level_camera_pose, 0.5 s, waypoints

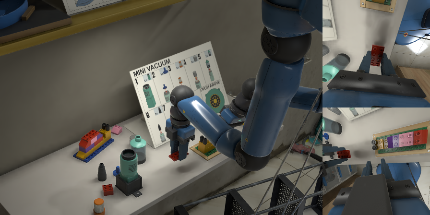R 229 1037 1434, -42 91 4, 69 29 66, 28. L 89 1059 1368, 0 100 0, 63 0 -78, 31. Base. Camera 1132, 2 54 84, 100 -3 0
R557759608458591504569529566028 L522765592500600500563500422031 B500500500

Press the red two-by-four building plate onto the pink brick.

R566759602436577498557550565028 L543755613500600500564500424018
